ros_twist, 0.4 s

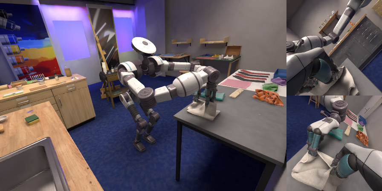R 793 67 909, 1 -21 -98, 0 98 -21, 0, tips 22 48 154, 30 66 155, 4 63 155. L 679 96 880, 21 -53 -82, 14 85 -52, 0, tips 22 -45 154, 31 -64 155, 5 -65 155. Base. Camera 1176 -866 1407, -72 57 -41, 65 76 -8

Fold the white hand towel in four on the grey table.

right_twist: {linear: {x: -0.003, y: 0.056, z: -0.057}, angular: {x: -0.30, y: 0.01, z: 0.00}}
right_gripper: {position: 0.000}
right_thumb: {thumb_x: 0.000, thumb_y: 0.000, thumb_z: 0.000}
right_index: {index_x: 0.000, index_y: 0.000, index_z: 0.000}
right_middle: {middle_x: 0.000, middle_y: 0.000, middle_z: 0.000}
left_twist: {linear: {x: 0.000, y: 0.024, z: -0.029}, angular: {x: -0.10, y: 0.00, z: -0.02}}
left_gripper: {position: 0.000}
left_thumb: {thumb_x: 0.000, thumb_y: 0.000, thumb_z: 0.000}
left_index: {index_x: 0.000, index_y: 0.000, index_z: 0.000}
left_middle: {middle_x: 0.000, middle_y: 0.000, middle_z: 0.000}
cmd_vel: {linear: {x: 0.000, y: 0.000}, angular: {z: 0.000}}
